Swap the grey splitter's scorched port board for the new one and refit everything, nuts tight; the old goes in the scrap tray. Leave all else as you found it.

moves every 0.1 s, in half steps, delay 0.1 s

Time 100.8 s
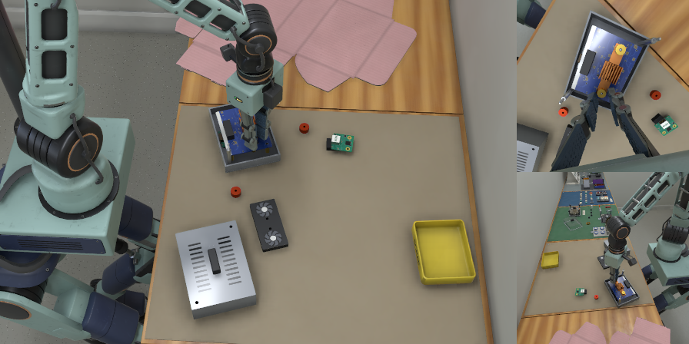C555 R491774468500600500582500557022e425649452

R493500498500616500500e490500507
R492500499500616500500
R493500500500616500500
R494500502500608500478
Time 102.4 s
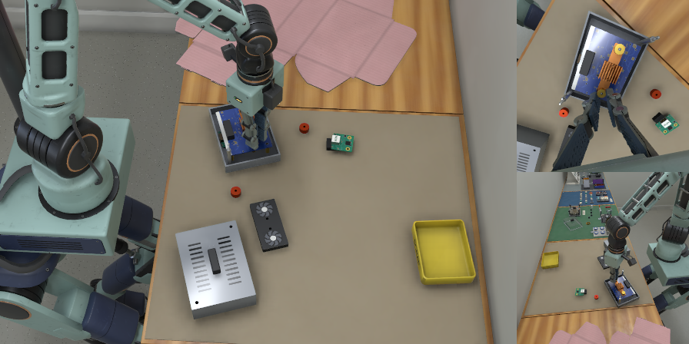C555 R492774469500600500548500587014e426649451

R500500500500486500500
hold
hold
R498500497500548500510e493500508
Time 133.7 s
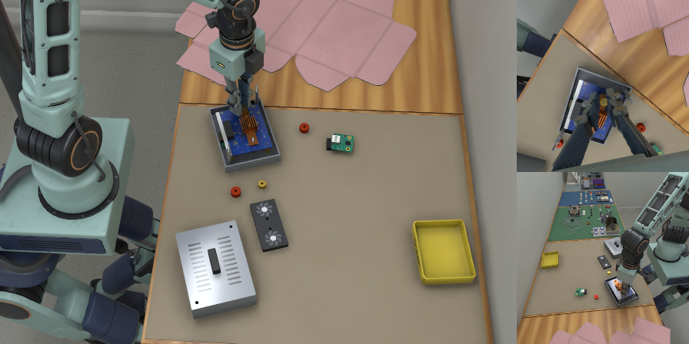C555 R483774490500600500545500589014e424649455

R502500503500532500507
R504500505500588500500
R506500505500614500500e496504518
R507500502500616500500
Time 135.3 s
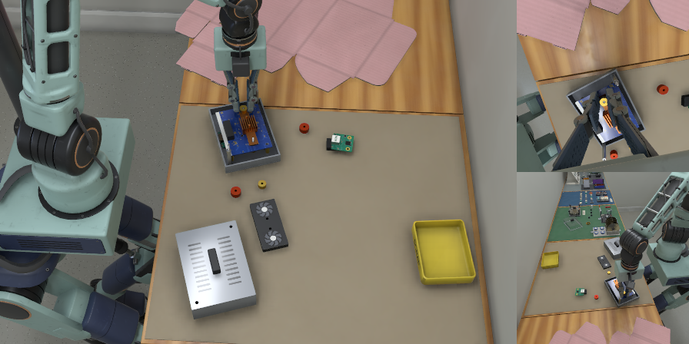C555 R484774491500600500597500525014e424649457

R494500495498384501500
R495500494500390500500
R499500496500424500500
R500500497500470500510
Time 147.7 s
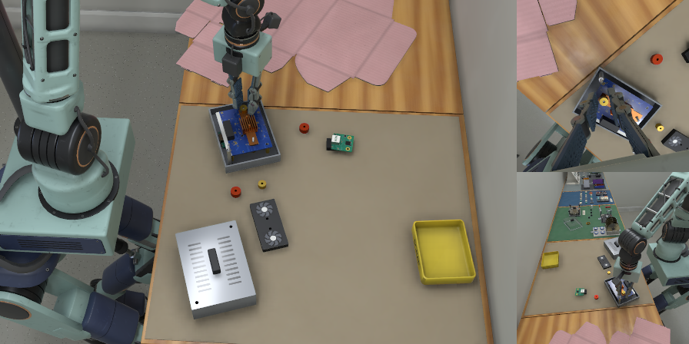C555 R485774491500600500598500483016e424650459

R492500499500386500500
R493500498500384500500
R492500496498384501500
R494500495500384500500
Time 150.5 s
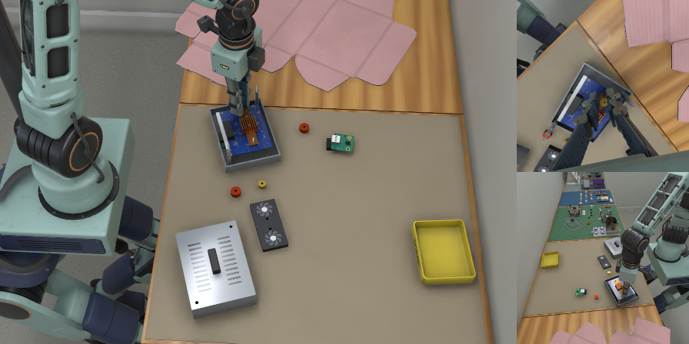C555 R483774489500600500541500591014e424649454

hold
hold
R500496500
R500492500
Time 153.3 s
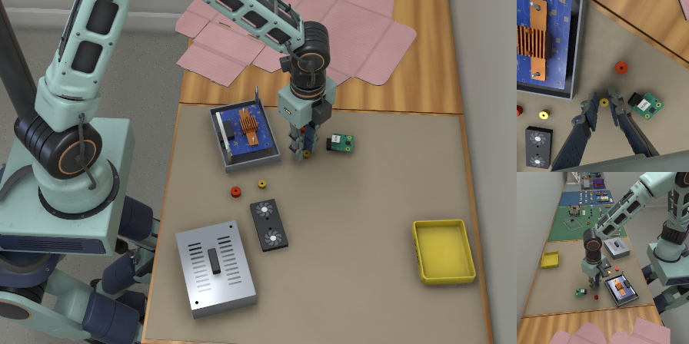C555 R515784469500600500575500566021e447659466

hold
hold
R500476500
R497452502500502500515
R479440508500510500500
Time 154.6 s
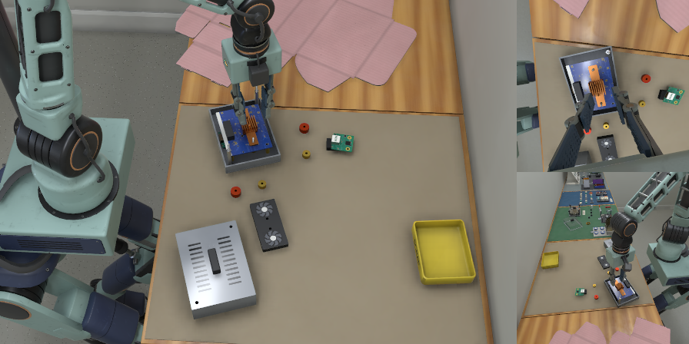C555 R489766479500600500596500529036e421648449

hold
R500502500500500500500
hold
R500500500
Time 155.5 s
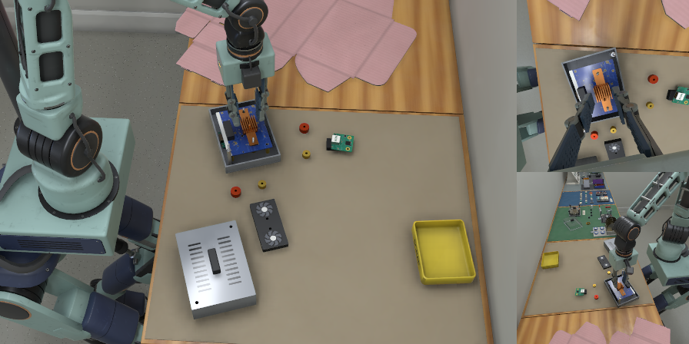C555 R488772479500600500596500527036e423649453

R500510500500500500500
hold
R500500500
R501500502500500500464
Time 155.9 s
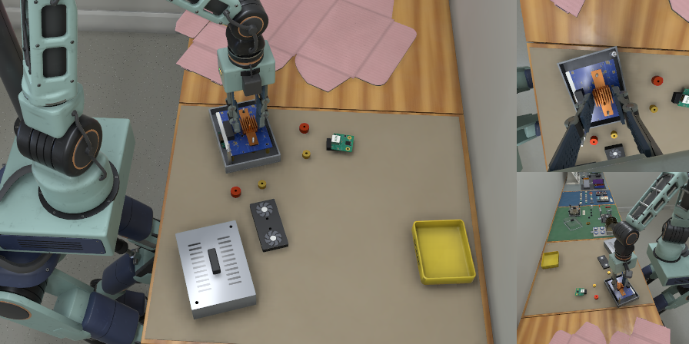C555 R488774479500600500596500526036e424649454

hold
hold
hold
hold
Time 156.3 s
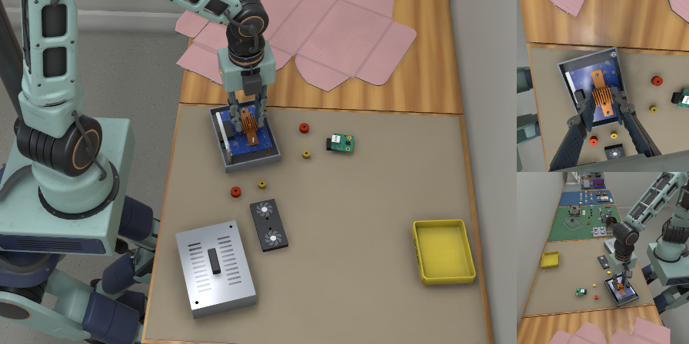C555 R488774479500600500596500526030e424649454

hold
hold
hold
R500486500
R500472497
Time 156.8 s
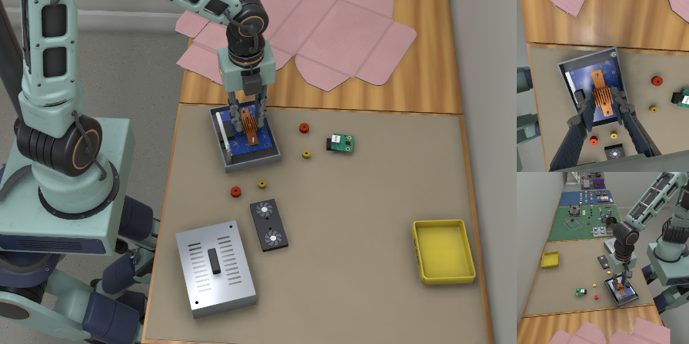C555 R488773479500600500596500527030e423649453

R512464486
R530464470
R551482448
R565504433
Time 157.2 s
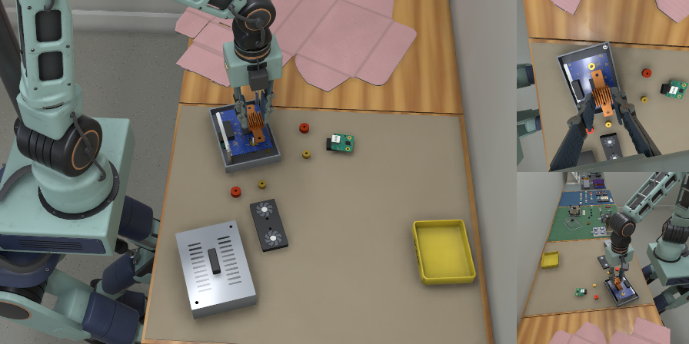C555 R494766473500600500596500527030e424648451

R573520427
R571528428
R568532427499502498500
R566536431
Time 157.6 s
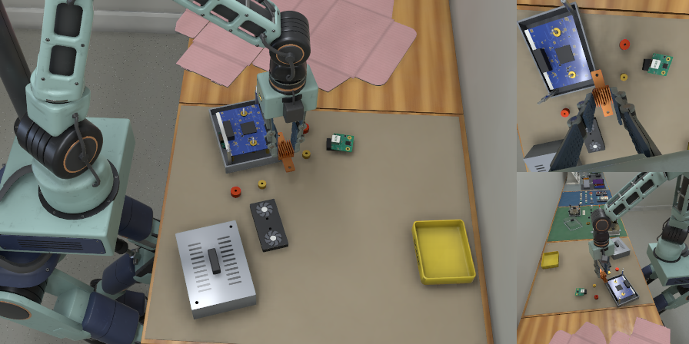C555 R509772457499600500597501526030e437653458

R555542443e565530521
R542544456
R524534475
R508522491
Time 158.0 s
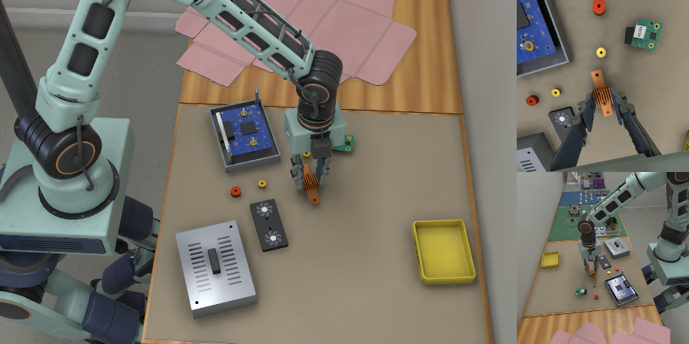C555 R519782447499600500597501526030e450659461

R502510499
hold
hold
R498500501500500500510
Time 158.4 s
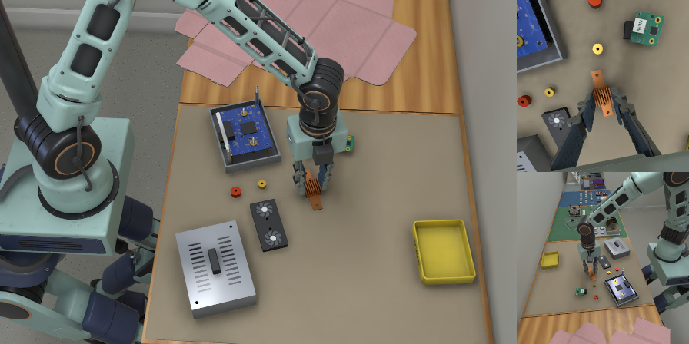C555 R519782447500600500597500526031e450659461

R498500501500500500506
hold
hold
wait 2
R498480501
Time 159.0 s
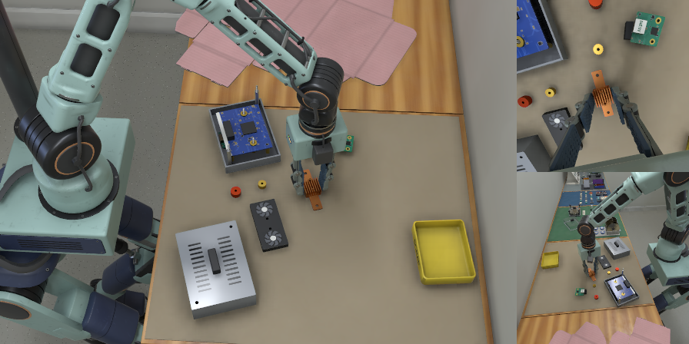C555 R519782447500600500597500526036e450659461

R492458506500500500489
R466454525
R439462542
R421468555
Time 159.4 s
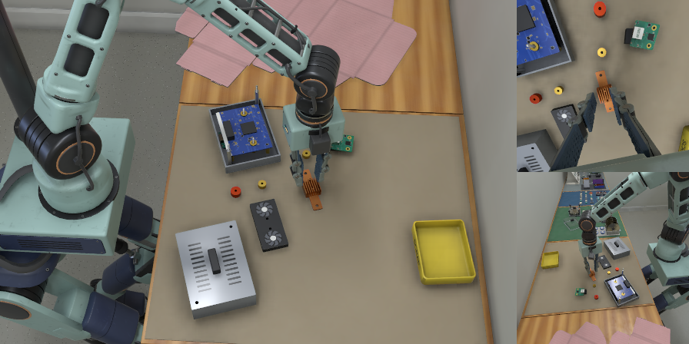C555 R514775451500600500597500526025e440654458

R415474560
R415482560
R413486561
R415490560501498502500
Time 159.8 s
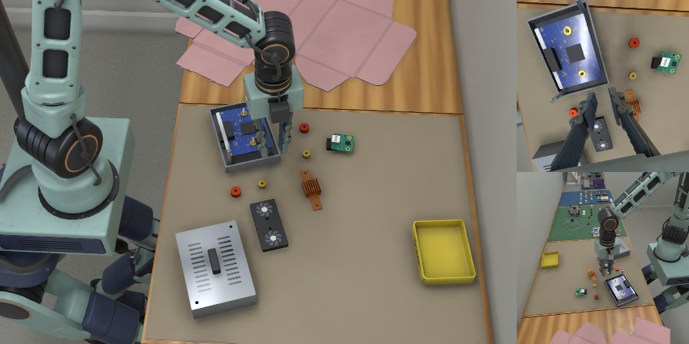C555 R496769464501600500597499526025e423648448

R417494559
R433498547
R453500534
R476500518
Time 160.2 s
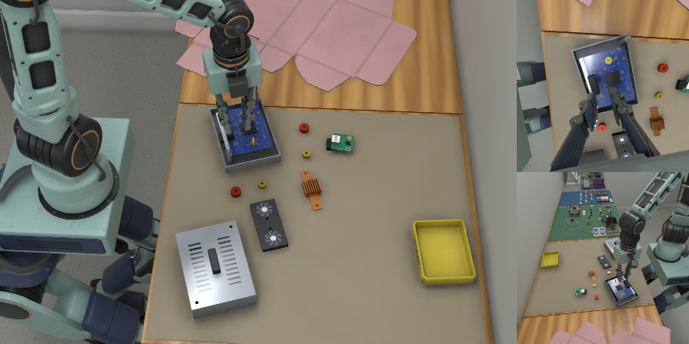C555 R479768476501600500596499527025e416647440

R492500506
hold
hold
hold
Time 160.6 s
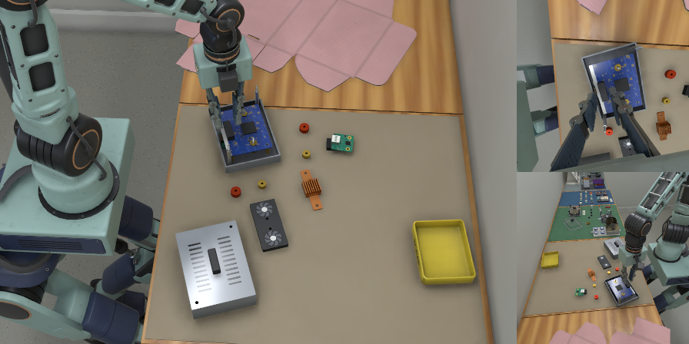C555 R478768476500600500596500526025e416647440

hold
R500520500
R502538499
R502538499
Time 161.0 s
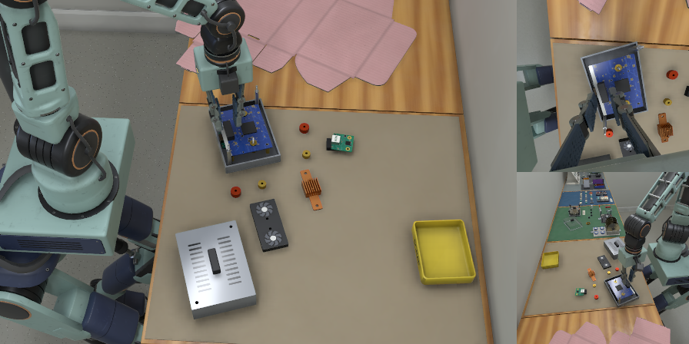C555 R478772476500600500596500527025e418647443

R500524500
R500510500
hold
R500500500
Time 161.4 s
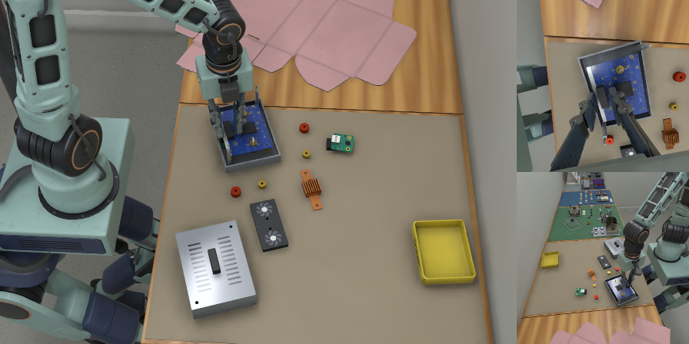C555 R478776476500600500596500526025e419647446

R500500500500500500475
hold
hold
hold
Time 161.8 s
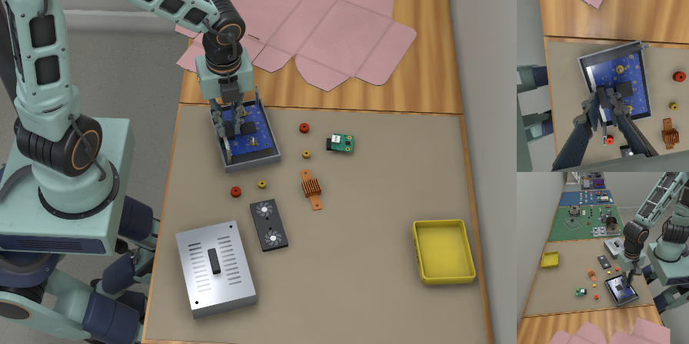C555 R478776476500600500596500526014e419647446

hold
hold
hold
hold
R500486500
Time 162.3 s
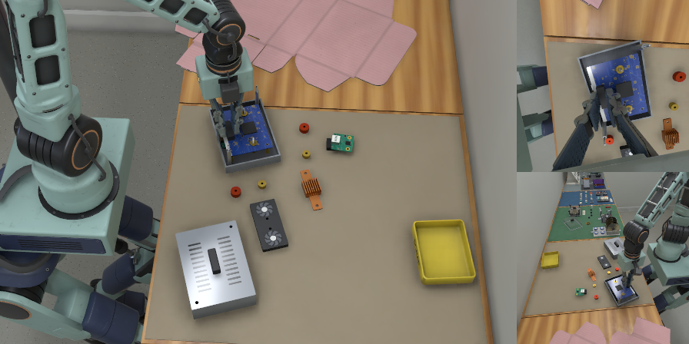C555 R478775476500600500596500526013e419647446

R500468500
R500440500
R502422499
R514436492
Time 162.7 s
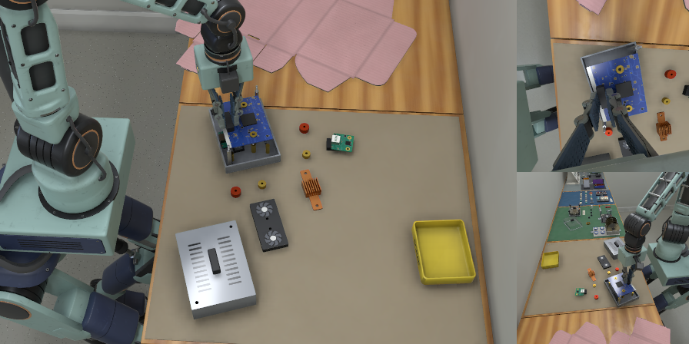C555 R478764476500600501596500527013e415646437

R530468483
R556498469
R574518456
R587528449e550510575
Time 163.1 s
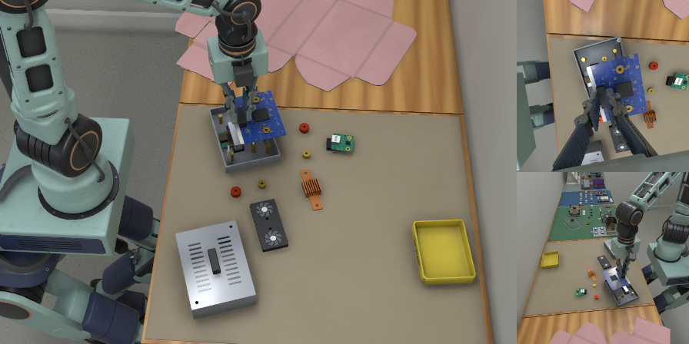C555 R491763468499600501596501526013e419647442

R590530446e558518579
R588528448e567524570
R589528445
R590528446499502498500
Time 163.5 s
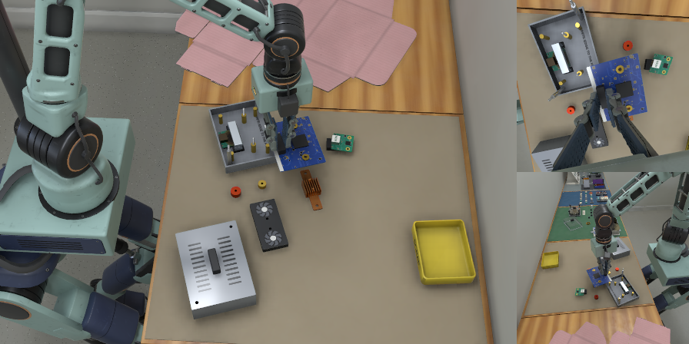C555 R508768458499600501596501527013e434652458

R587530449
R587530449
R583532451
R571538458
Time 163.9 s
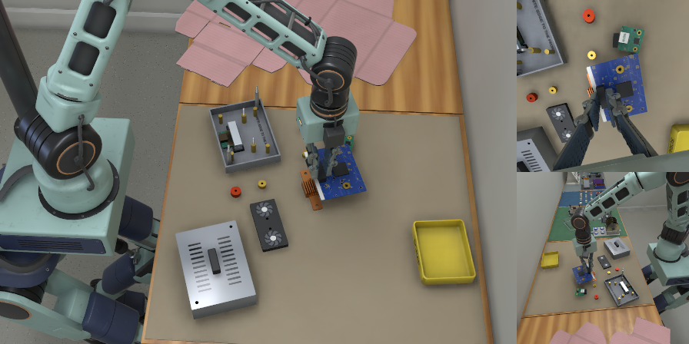C555 R527775447498600500597501526013e453661463

R555544467
R530536483e535526507
R510524497
R500512503
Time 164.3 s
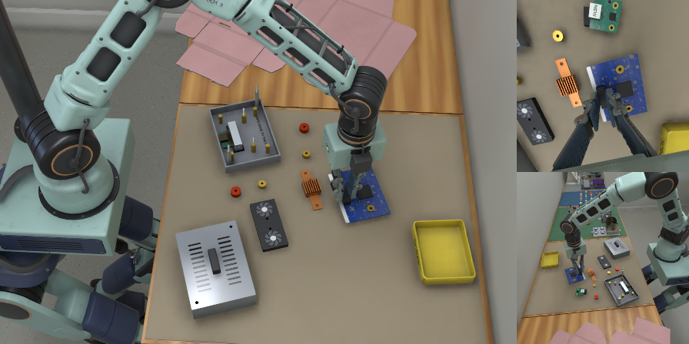C555 R535783442499600500597501526013e463668463

hold
hold
R500502500500500500512
hold
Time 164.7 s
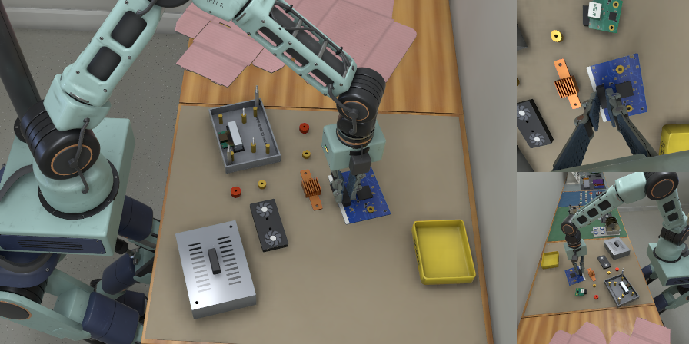C555 R535783442500600500597500526021e463668463

R500500500
hold
hold
hold
R498478501
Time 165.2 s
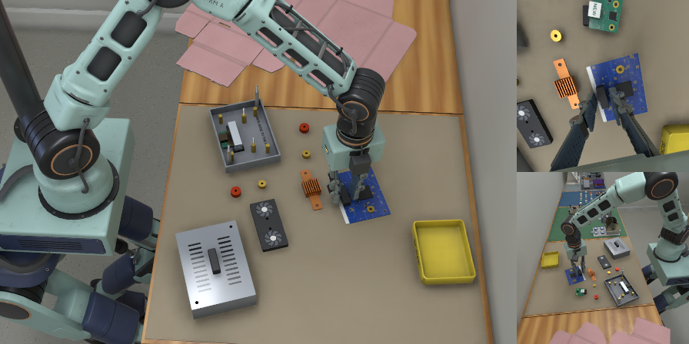C555 R535783443500600500597500526026e463668463

R498458501500502500500
R498468501e484484485
R500490500e493488473
Re498490467
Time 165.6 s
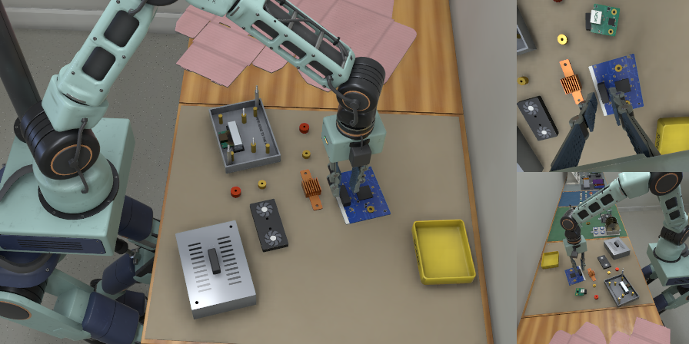C555 R534777443500600500597500525026e460665460

Re498488467
R490494507500508500540e489484471
R470482520500526500540e467476485
R450472534500542500540
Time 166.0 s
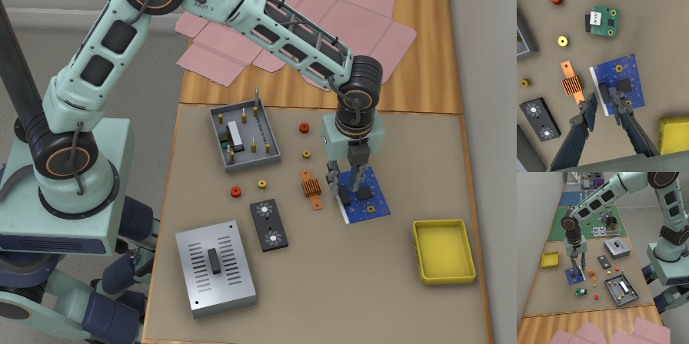C555 R530775445500600500599500512038e456661454

R438476541500552500537
R433484544500556500500
R432486545500556500500
R432486545501558502500
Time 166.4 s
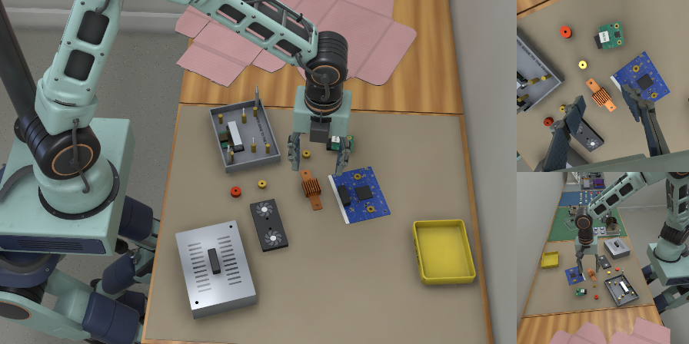C555 R518771454501600500597499476069e442654456

R433486544501558502500
R433488544500558503500
R432490545500558503500
R432494545501558502500
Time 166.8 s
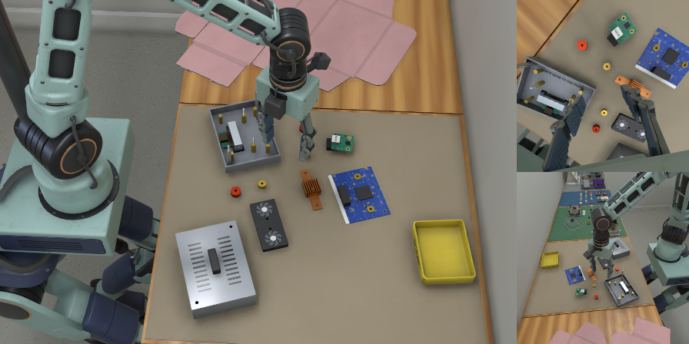C555 R501768465500600500575499433069e430650453

R433498544501558502500
R432500545501560502500
R434502546501558502500
R441510541501552502500
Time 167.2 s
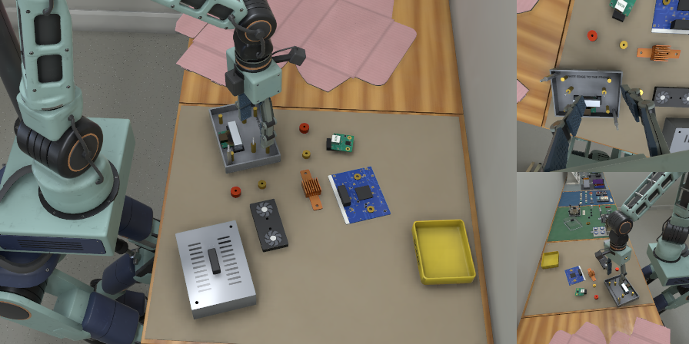C555 R488768473501600500544500410069e421648447

R459522528501536502500
R476526515501522502500
R491516504
hold
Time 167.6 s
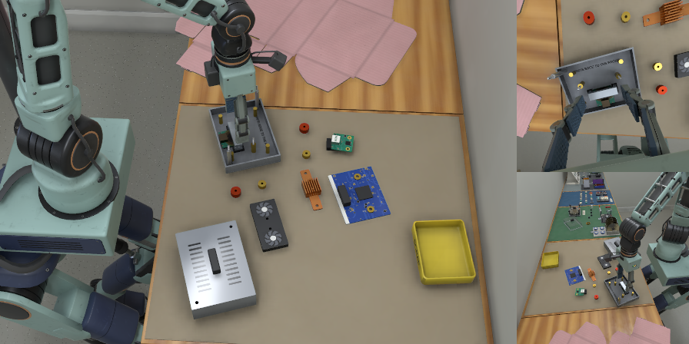C555 R482773477500600500527500404069e420648447

R500500500500500500500
hold
hold
hold
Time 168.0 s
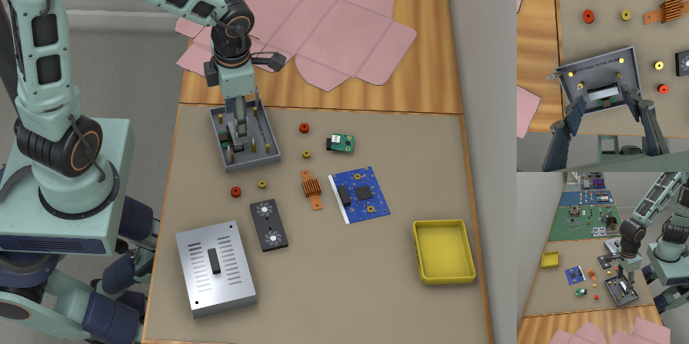C555 R482773477500600500527500404069e420648447

R500520500
R500540500
R500538500
R500522500
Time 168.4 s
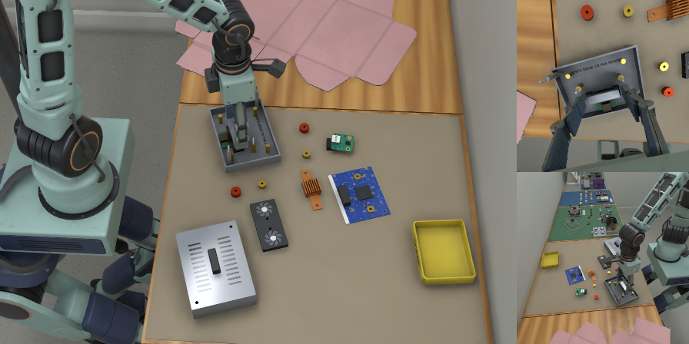C555 R482779477500600500527500404069e423649452

R500510500
hold
hold
R500500500500500500460
R500500500500500500460
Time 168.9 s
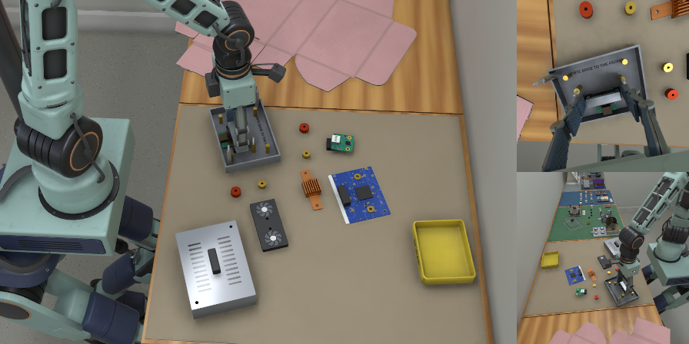C555 R482780477500600500527500404067e424649453

R500500500500500500460
R500500500500500500490
R500500500500500500490
R500500500500500500490
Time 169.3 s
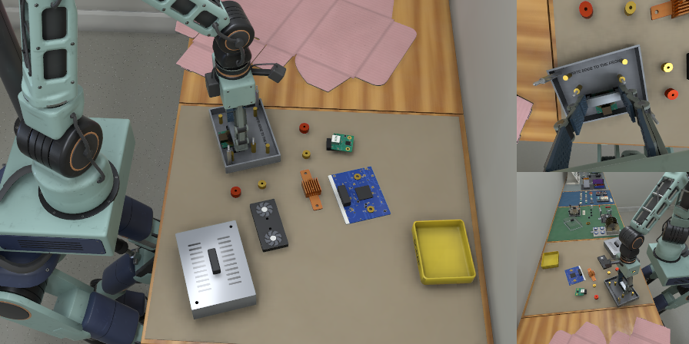C555 R482780477500600500527500404060e424649453

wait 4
R500494500
R500488500
R500488500
hold
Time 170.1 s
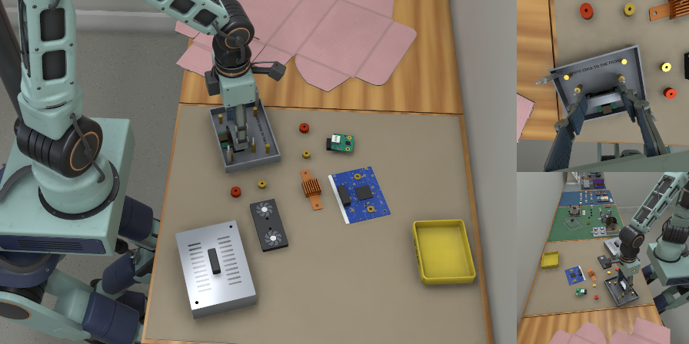C555 R482778477500600500527500404060e423649451

hold
R500486500
R502470499
R506454491
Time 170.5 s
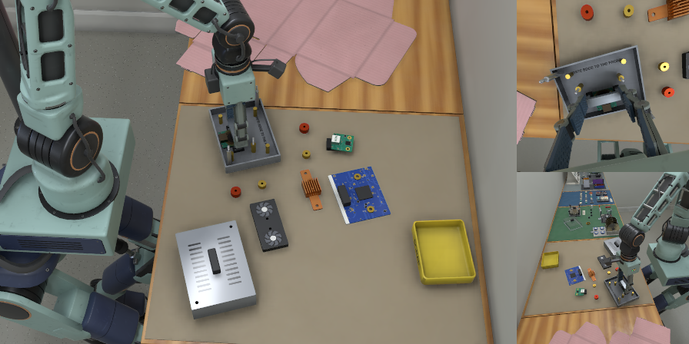C555 R482774477500600500527500404060e421648449

R516446478
R537456456
R556474434
R563494424
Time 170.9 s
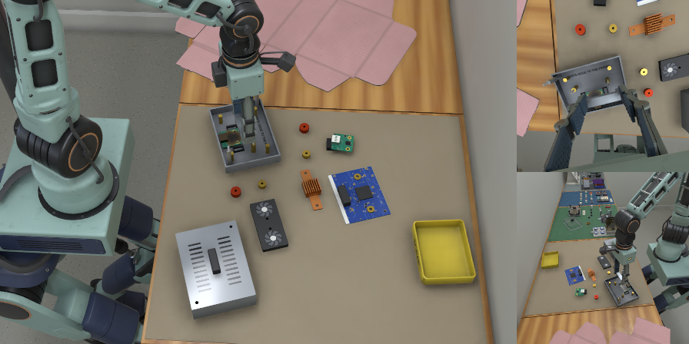C555 R489766468500600500527501404060e420647444

R564510421500502500500e537508537
R562532425
R557550433
R546558444
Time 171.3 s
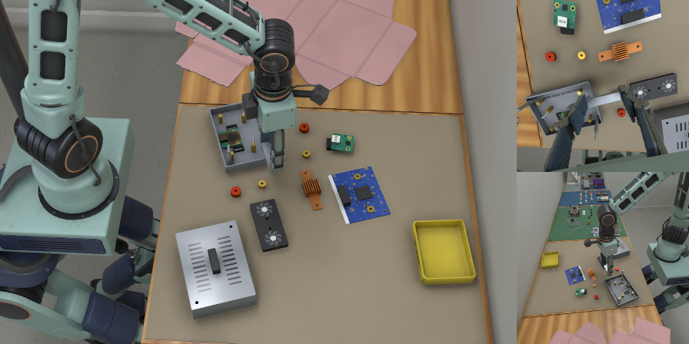C555 R503772452499600501526501403060e432651454

R534554458
R519538479
R507526492
hold
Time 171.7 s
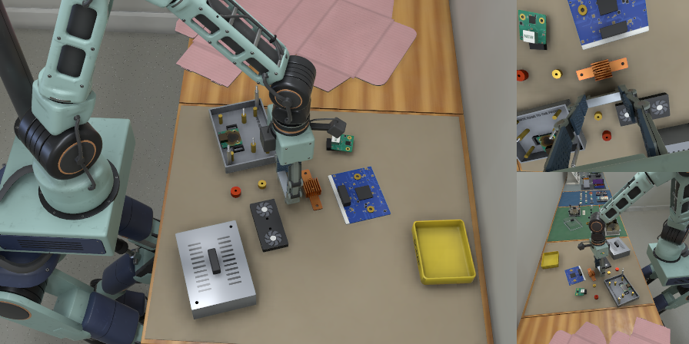C555 R507781446500600500526500403060e441655458

hold
hold
R498502501500500500510
R500502500500500500508
R500502500
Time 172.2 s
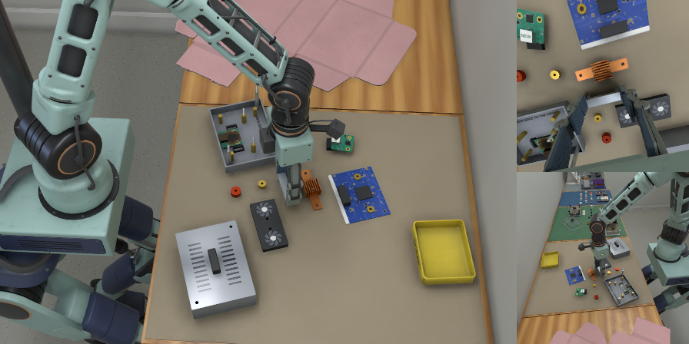C555 R507782447500600500526500403064e441655458

hold
hold
hold
R497478502
R490456510500500500460
